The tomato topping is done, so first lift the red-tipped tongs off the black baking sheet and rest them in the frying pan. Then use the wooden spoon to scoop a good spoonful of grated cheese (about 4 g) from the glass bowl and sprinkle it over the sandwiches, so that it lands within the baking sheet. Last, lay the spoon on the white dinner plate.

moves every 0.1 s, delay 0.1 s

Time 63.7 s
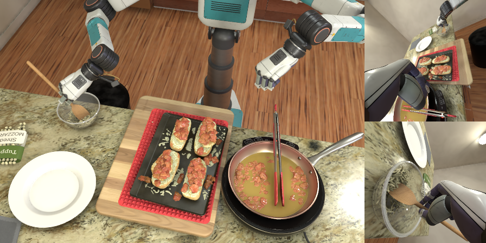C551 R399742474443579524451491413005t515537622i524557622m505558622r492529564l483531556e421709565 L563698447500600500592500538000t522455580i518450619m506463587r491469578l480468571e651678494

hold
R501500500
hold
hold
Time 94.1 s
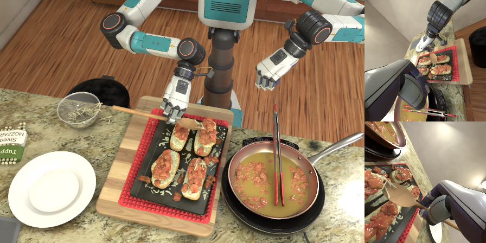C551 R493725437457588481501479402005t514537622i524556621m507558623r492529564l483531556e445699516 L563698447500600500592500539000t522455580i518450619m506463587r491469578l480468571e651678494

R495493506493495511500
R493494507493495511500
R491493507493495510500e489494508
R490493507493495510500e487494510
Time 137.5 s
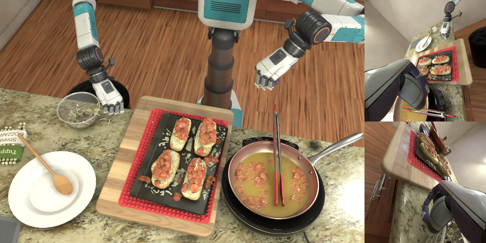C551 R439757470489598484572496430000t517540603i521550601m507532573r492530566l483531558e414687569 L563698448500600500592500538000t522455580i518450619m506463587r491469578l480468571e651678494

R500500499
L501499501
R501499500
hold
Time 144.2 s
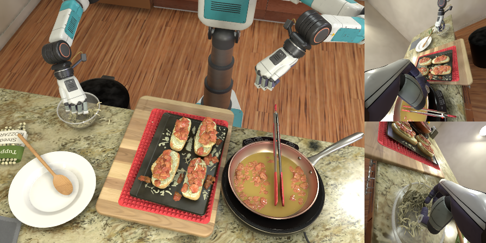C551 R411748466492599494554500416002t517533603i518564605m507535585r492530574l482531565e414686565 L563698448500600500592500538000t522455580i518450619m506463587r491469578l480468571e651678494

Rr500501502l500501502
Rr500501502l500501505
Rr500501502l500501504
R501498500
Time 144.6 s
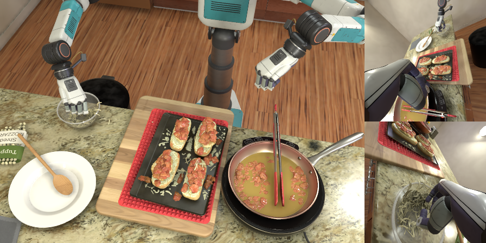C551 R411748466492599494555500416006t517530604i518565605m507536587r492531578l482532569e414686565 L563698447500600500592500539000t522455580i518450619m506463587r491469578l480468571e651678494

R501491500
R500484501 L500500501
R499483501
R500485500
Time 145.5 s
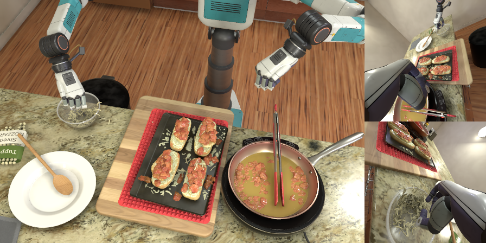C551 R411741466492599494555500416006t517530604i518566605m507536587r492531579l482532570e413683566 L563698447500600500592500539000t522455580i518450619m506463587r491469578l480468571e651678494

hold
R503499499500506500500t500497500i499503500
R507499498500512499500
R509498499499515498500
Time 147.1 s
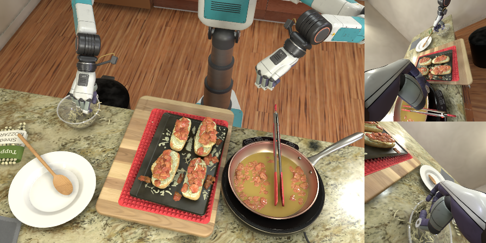C551 R424741462499600497479497402010t517527604i518568605m507536587r492531579l482532570e413683567 L563698447500600500592500539000t522455580i518450619m506463587r491469578l480468571e651678494

R503507500500503500500e500500498
R502507500e501504497
R502507500500501500500
R501504501 L500500500
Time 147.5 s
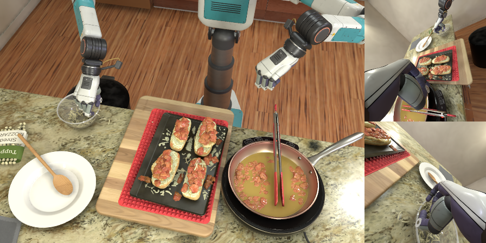C551 R425744461499600497475496403010t517527604i518569605m507536587r492531579l482532570e413684566 L563698447500600500592500539000t522455580i518450619m506463587r491469578l480468571e651678494

hold
R500499501
hold
hold
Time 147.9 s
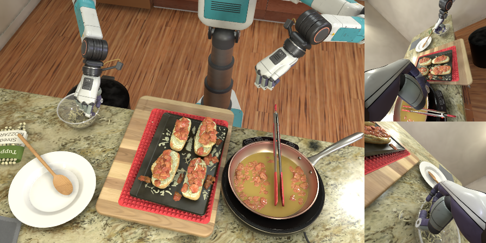C551 R425745462499600496474496404010t517527604i518569605m507536587r492531579l482532570e414684567 L563698448500600500592500538000t522455580i518450619m506463587r491469578l480468571e651678494

hold
hold
R501499499
hold
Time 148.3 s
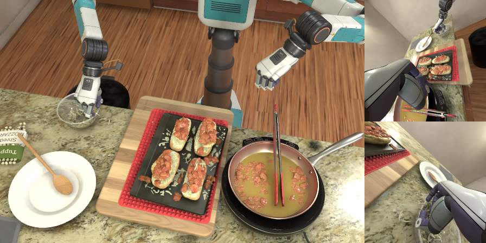C551 R425745461499600497474496403010t517527604i518569605m507536587r492531579l482532570e414684566 L563698447500600500592500539000t522455580i518450619m506463587r491469578l480468571e651678494

R500499500
R499499501
hold
hold
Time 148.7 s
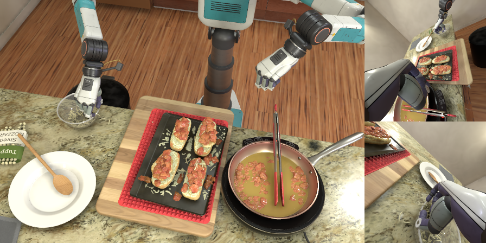C551 R425745461499600497474496403010t517527604i518569605m507536587r492531579l482532570e414684566 L563698447500600500592500539000t522455580i518450619m506463587r491469578l480468571e651678494

R500500500t500503500i500497500
R501501500t500505500i500495500
hold
Ri500495499
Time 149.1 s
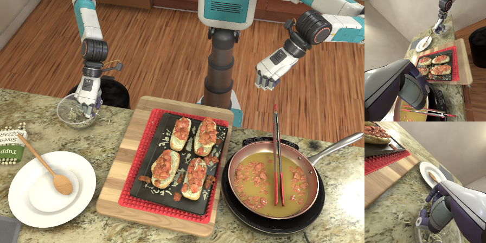C551 R425745461499600497474496403005t517531604i518565605m507536587r492531579l482532570e414684566 L563698447500600500592500539000t522455580i518450619m506463587r491469578l480468571e651678494

Rt500502500i501495499
Ri501495499
Rt500502500i500495499 L500499501
R500499500t500503500i500495499
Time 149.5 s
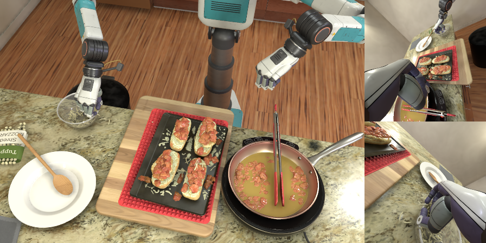C551 R426745461499600496474496403000t517533604i519559604m507536587r492531579l482532570e414684566 L563698448500600500592500539000t522455580i518450619m506463587r491469578l480468571e651678495

R499500500t500504500i500495499
Rt501504500i501496499
R496499502t500504500i500497499
R493499503t500504500i501496499
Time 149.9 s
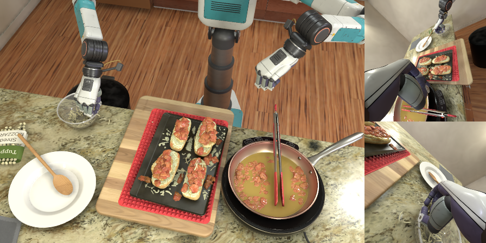C551 R425745461499600497474496403000t518538604i520554603m507536587r492531579l482532570e414684566 L563698447500600500592500538000t522455580i518450619m506463587r491469578l480468571e651679494

R491499503i501496499
R491499504t500503500i501496499
R489500505t500503500i499501500
R486501506t500504500i499501500
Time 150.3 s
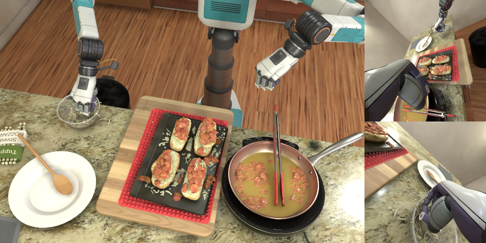C551 R420745463499600497474496403000t517540605i520551603m507536587r492531579l482532570e413683568 L563698447500600500592500539000t522455580i518450619m506463587r491469578l480468571e651678494

R484501506t500504499
R486501506t501500498i501498498r500500499
R492500504t501500498i501497498m500499497r500499496l500499498
Rt501500498m500498496l501499497
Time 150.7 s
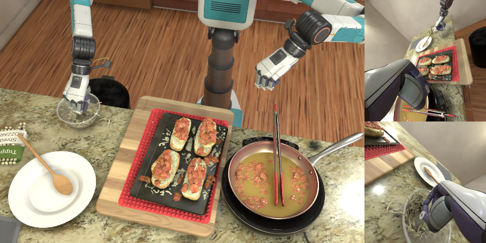C551 R415746465499600497474496403000t518540604i520552602m507536586r492531578l482532570e413683571 L563698447500600500592500539000t522455580i518450619m506463587r491469578l480468571e651679494

Rm500498496r500499496l501499496
R501500500m500498496r500499496l501500497
R502499499m500499497
R507497496t500499500i499502500m500500499r500500499l501500500
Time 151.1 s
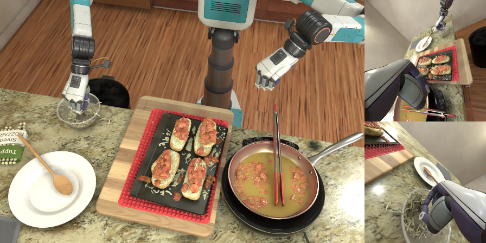C551 R415746465499600497474496403000t518540604i520552602m507534581r492530574l483531565e413683571 L563698447500600500592500539000t522455580i518450619m506463587r491469578l480468571e651679494

R511495494500498500500t500495501i499507502m500502503r500501502l500501502
R508496496t499493501i498511502m500503506r500501503l499501504
R503498499t500493501i498510502m500501503r500501503
R506497496501499500500m500501503r500500502 L500500500
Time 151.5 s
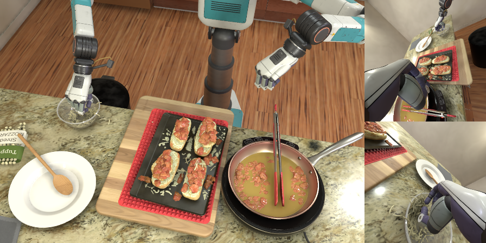C551 R418744463499600497476496403000t517534605i519561604m507536585r492531576l482532568e413683569 L563698448500600500592500538000t522455580i518450619m506463587r491469578l480468571e651678494

R512495492501498499500t500498500l500500502
R515495491500498499500t500500499l500500502
R513498493500498500500t500500499
R508501496 L500499501
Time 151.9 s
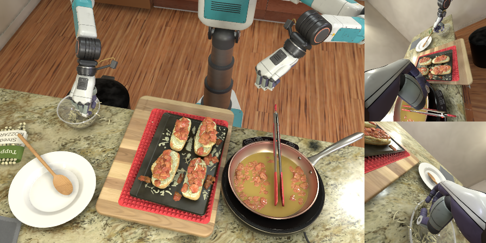C551 R423743460500600497479497402003t517532604i518564605m507536587r492531578l482532570e414684565 L563698447500600500592500539000t522455580i518450619m506463587r491469578l480468571e651679494

R505504498
R503506499
R502506499
R501504500
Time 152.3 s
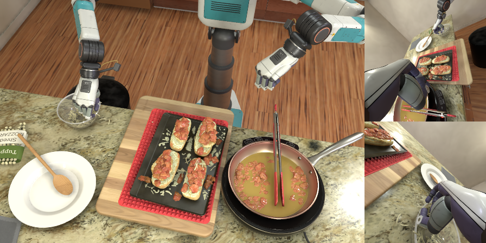C551 R425745459500600497479497402003t518532604i518564605m507536587r492531578l482532570e414685564 L563698447500600500592500539000t522455580i518450619m506463587r491469578l480468571e651679494

hold
hold
hold
hold
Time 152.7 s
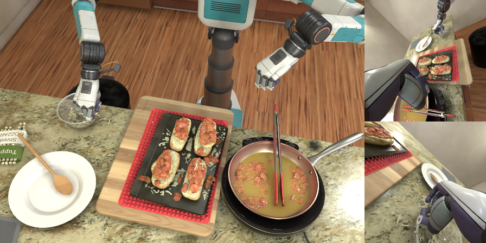C551 R425746459500600497479497402003t518532604i518564605m507536587r492531578l482532570e414685564 L563698447500600500592500539000t522455580i518450619m506463587r491469578l480468571e651679494

hold
R499499502
hold
hold
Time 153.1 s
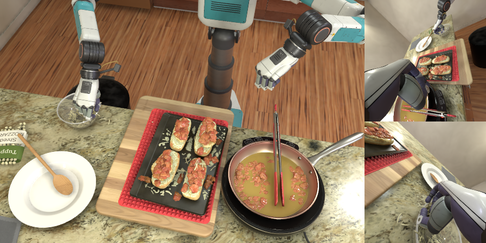C551 R425746459500600497479497402003t518532604i518564605m507536587r492531578l482532570e414685564 L563698447500600500592500539000t522455580i518450619m506463587r491469578l480468571e651679494

hold
hold
hold
hold
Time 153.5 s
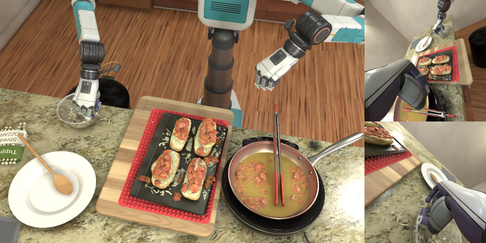C551 R425746459500600498479497402003t518532604i518564605m507536587r492531578l482532570e414685564 L563698447500600500592500539000t522455580i518450619m506463587r491469578l480468571e651679495

L500499501
R500500500
hold
R500500501
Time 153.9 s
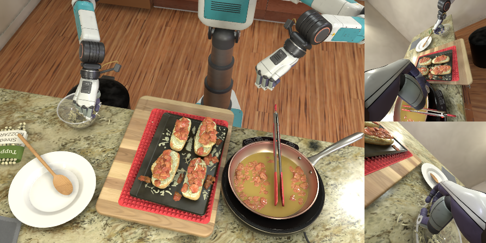C551 R425746459500600497479497402003t518532604i518564605m507536587r492531578l482532570e414685564 L563698447500600500592500539000t522455580i518450619m506463587r491469578l480468571e651679494

Rt500504500i501496499
Rt500505500
R500500500i501496499
R501500500i500496499
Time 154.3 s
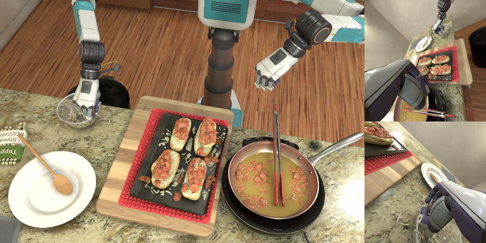C551 R425746459500600497479497402000t518536604i519560604m507536587r492531578l482532570e414685564 L563698447500600500592500538000t522455580i518450619m506463587r491469578l480468571e651679494

R501500500i500496500
Rt500501500i500496500
Rt500502500i501496499
Rt500503500i501496499
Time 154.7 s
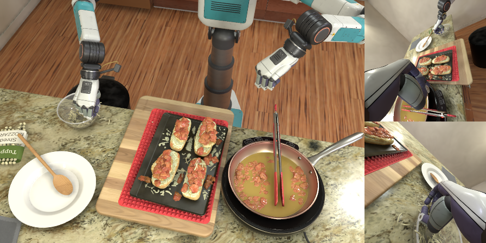C551 R425746459500600497479497402000t518538604i519556603m507536587r492531578l482532570e414685564 L563698447500600500592500538000t522455580i518450619m506463587r491469578l480468571e651679494

Rt500503500i501496499
Rt500503500i500496499
Rt500503500i500496499
R500500500
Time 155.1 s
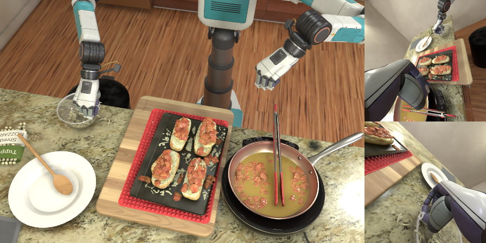C551 R425746459500600497479497402000t517540605i520552603m507536587r492531578l482532570e414685564 L563698447500600500592500539000t522455580i518450619m506463587r491469578l480468571e651679494

Rt500503499
hold
R500500501t500503499
L500499501
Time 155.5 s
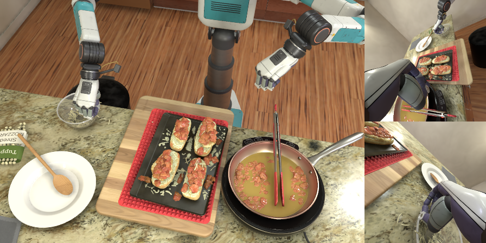C551 R425746459500600497479497402000t517541605i520552603m507536587r492531578l482532570e414685564 L563698448500600500592500538000t522455580i518450619m506463587r491469578l480468571e651679494

R500500501t500503499
R500500499
Rt501501499
Rt501501498i501497498m500500499r500500499l501500500
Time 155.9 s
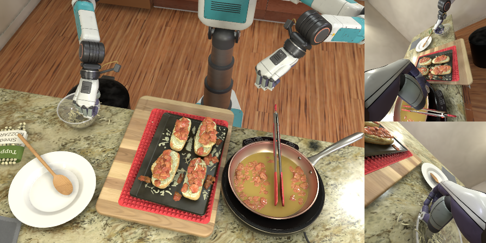C551 R425746459500600497479497402000t516541605i520552603m507536587r492531578l482532570e414685564 L563698447500600500592500539000t522455580i518450619m506463587r491469578l480468571e651679494

Rt501503497i501495497m500498496r500499496l502499497
R501500500t501504497i501496497l502499496
R500500501i501496497m500498496r500499496
Rm500498496r500499496l501499496
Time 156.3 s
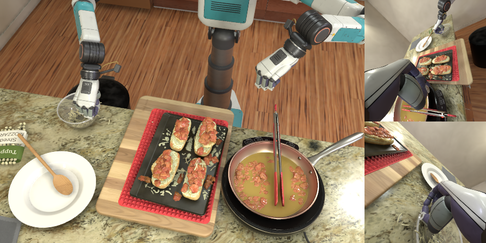C551 R425746459500600497479497402000t517540604i521550602m507534583r492530575l483531567e414685564 L563698447500600500592500539000t522455580i518450619m506463587r491469578l480468571e651679494

Rm500498496r500499496l501499496
Rm500499496r500499496
Rt501502499i498501500m500499496r500499496l501500498
Rm500500498r500500497l500501500
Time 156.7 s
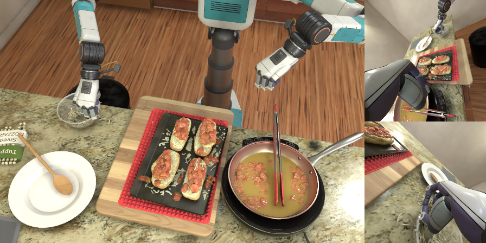C551 R425746459500600497479497402000t517540604i522550602m507533578r492529570l483530562e414685564 L563698447500600500592500539000t522455580i518450619m506463587r491469578l480468571e651679494

Ri498498499m500501500r499501499l500501501
Rt501504497i500495497m500501499r499501498l500501500
Rm500500498r500500497l501500499
Rt501504498m500500497r500500496l501500498
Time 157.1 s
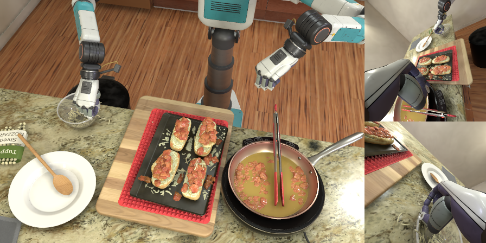C551 R425746459500600497479497402000t517540604i520550602m507533576r492530569l483531561e414685564 L563698447500600500592500539000t522455580i518450619m506463587r491469578l480468571e651679494

Rt501502499i500500499l501500499
Ri500501500m500500501r500500499l501500501
Rm500500503r500500501l501500503
hold
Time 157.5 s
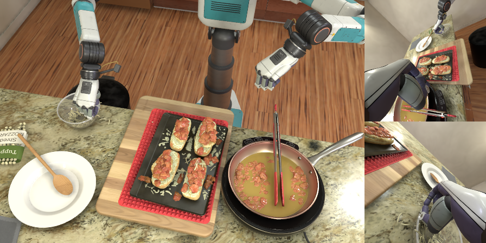C551 R425746459500600497479497402000t517540604i520551602m507533576r492529568l483530561e414685564 L563698447500600500592500539000t522455580i518450619m506463587r491469578l480468571e651679494

Ri500500499r499500501l500501503
Rt501503498i501496497
Rt501504498m500500498r500500497l501500500
Ri500495498m500500497l501500498
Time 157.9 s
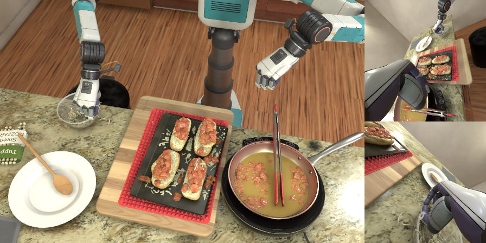C551 R425746459500600497479497402000t517540603i521550601m507533577r492530570l483531562e414685564 L563698448500600500592500539000t522455580i518450619m506463587r491469578l480468571e651679495

Rm500500497r500500496
Rm500500497r500500496l501500498
hold
hold
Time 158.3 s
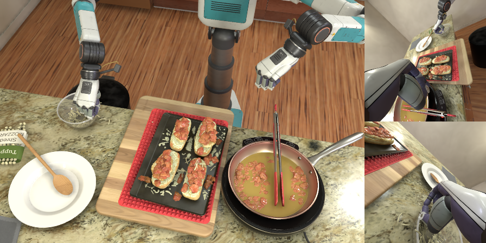C551 R425746459500600497479497402000t517540604i520550601m507533573r492529567l483531559e414685564 L563698447500600500592500539000t522455580i518450619m506463587r491469578l480468571e651679494

R500499501i500499499r499500498 L500500500
Rt501502499i500501500m500500501r499500500l501500502
Rm500500503r499500501l501501503
Rm500500504r500500502l501501504
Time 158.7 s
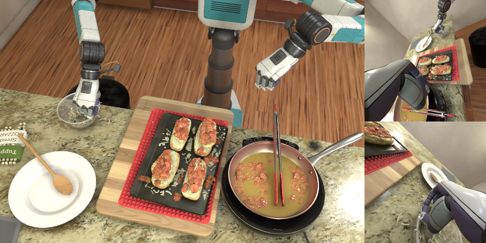C551 R425746459500600497479497402000t517540604i520551602m507533574r492529567l483531560e414685564 L563698447500600500592500539000t522455580i518450619m506463587r491469578l480468571e651679494

Rr500500502
Rm500500502 L500499501
Rl500500502
R498499501
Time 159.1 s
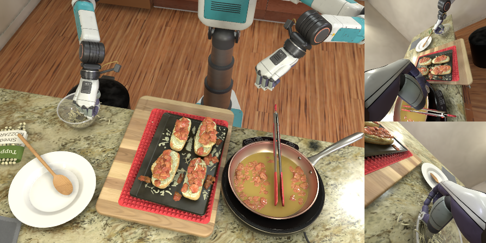C551 R425746459500600497479497402000t517540604i520552602m507533577r492529570l483531562e414685564 L563698447500600500592500539000t522455580i518450619m506463587r491469578l480468571e651679494

R494497503
R490496504
R487497505
R486498506
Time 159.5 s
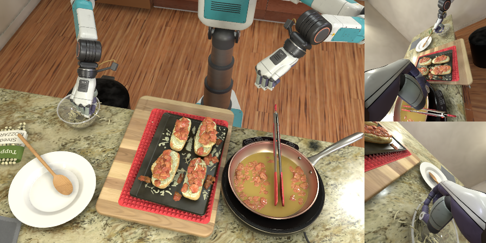C551 R421745461499600497479497402000t517540604i520552602m507533578r492529570l482531563e414684566 L563698447500600500592500539000t522455580i518450619m506463587r491469578l480468571e651679494

R485499506
R485499506
R486500506
R490499505
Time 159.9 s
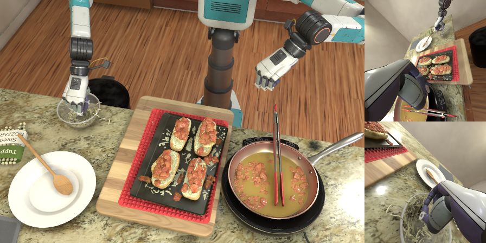C551 R414745463500600498479498402000t517540604i520552602m507533578r492529570l482531563e413683569 L563698447500600500592500538000t522455580i518450619m506463587r491469578l480468571e651679494

hold
R500500500
R501500498
hold
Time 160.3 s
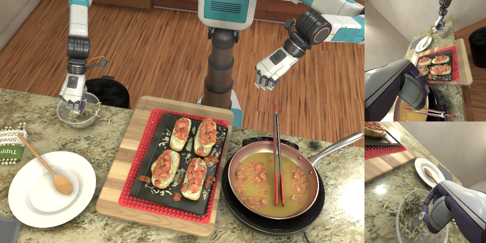C551 R413745464500600497479497402000t517540604i520552602m507533578r492529570l482531563e413683570 L563698447500600500592500539000t522455580i518450619m506463587r491469578l480468571e651679494

R504496499501500504500e500496496
R509493496502500510500
R513490494503500514500
R515489495504500517500
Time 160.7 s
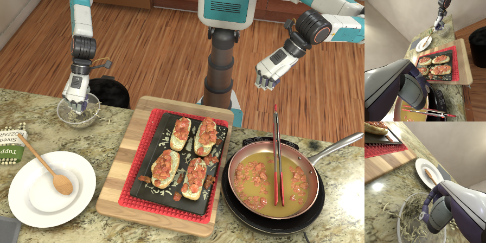C551 R416742462487599500480498402000t517540604i520552602m507533578r492529570l482531563e413683566 L563698447500600500592500539000t522455580i518450619m506463587r491469578l480468571e651679494

R517491494504500518500
R519496493504500517500
R521499492504500517500
R522501493504500518500
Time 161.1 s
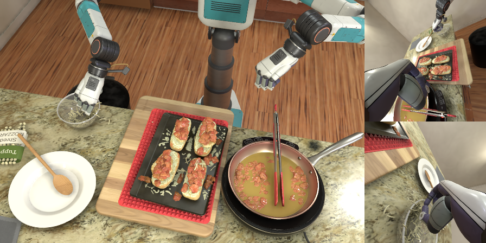C551 R423740459461592506480498402000t517540604i520552602m507533578r492529570l482531563e416685556 L563698447500600500592500539000t522455580i518450619m506463587r491469578l480468571e651679494

R520504494503500517500
R516509495503500516500i500499500
R511514497503500513500
R504516499502500509500
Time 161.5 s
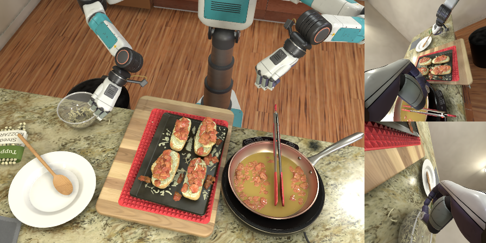C551 R430743457440579510481498402000t517540604i520552602m507533578r492529570l482531563e420689546 L563698447500600500592500539000t522455580i518450619m506463587r491469578l480468571e651679494

R500517501501500506500i500499499e504505493
R498516501501500505500
R498510500501500503500
R500505501
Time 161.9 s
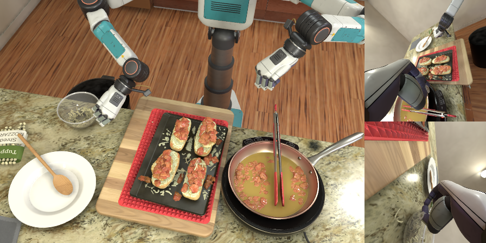C551 R429750457434574512481498402000t517540604i520552601m507533578r492529570l482531563e422692543 L563698447500600500592500539000t522455580i518450619m506463587r491469578l480468571e651679494

hold
hold
R500499500 L500500500
R499499500 L499500499
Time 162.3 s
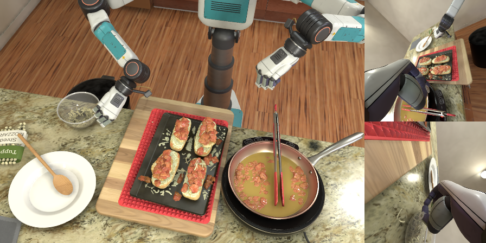C551 R429750457434574511481498402000t517540604i520552601m507533578r492529570l482531563e422692543 L563698447500600500592500539000t522455580i518450619m506463587r491469578l480468571e651679495

hold
R499499500
R499499500
R500499500
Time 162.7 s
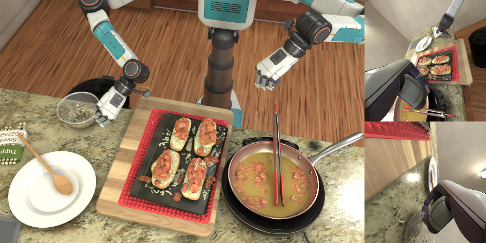C551 R429750457434574512481498402000t517540604i520552601m507533578r492529570l482531563e422692543 L563698447500600500592500538000t522455580i518450619m506463587r491469578l480468571e651679494

R501499500
hold
R500500501
R497501501
R495501502
